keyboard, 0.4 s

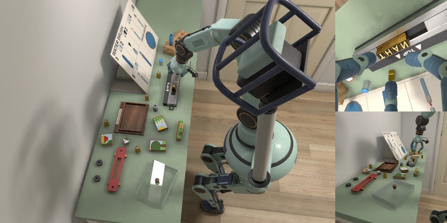R 42 1142 1001, -14 97 18, -94 -8 -34, 44, tips 0 -30 147, 26 14 146, -26 15 147. Base. Camera 1243, 0 82 57, 100 0 0

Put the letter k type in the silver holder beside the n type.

> d46 r16 w89 i2 e10 j3
